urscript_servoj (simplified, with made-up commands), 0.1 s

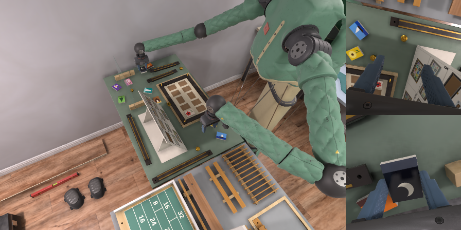R joints 41 27 -39 61 43 -85 87, 913 -362 49, 1 0 -100, 95 31 1, 49. L joints 20 78 -32 135 73 -89 -17, 504 410 333, 0 0 -100, 92 39 0, 58. Torso joints 944. Base. Camera 731 945 1267, -3 -56 -83, -100 5 1
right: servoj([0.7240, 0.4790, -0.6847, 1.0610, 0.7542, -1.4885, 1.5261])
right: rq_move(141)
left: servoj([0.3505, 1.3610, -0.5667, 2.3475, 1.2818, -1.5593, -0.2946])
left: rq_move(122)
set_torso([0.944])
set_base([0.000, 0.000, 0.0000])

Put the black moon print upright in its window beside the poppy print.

right: servoj([0.6725, 0.5114, -0.7180, 1.2338, 0.7840, -1.5312, 1.4452])
right: rq_move(152)
set_base([0.000, 0.000, -0.0002])
